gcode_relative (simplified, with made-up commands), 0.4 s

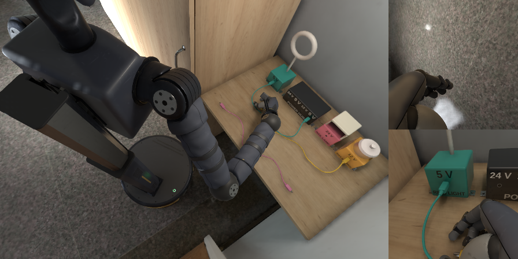R 432 -444 854, 39 58 -72, 83 -56 0, 12, tips 15 28 124, 15 67 125, 6 44 74, -10 40 66, -21 39 60. L 118 276 640, -63 11 -77, -56 -76 35, 96, tips 15 12 123, 21 -106 124, 4 -106 125, -13 -107 122, -28 -104 102. Base. Camera -152 -387 1648, 36 18 -92, 44 -90 0

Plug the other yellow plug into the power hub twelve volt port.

T1 G91 G1 X-16.5 Y-15.8 Z-0.9 A0.0 B0.0 C0.0 S13.1
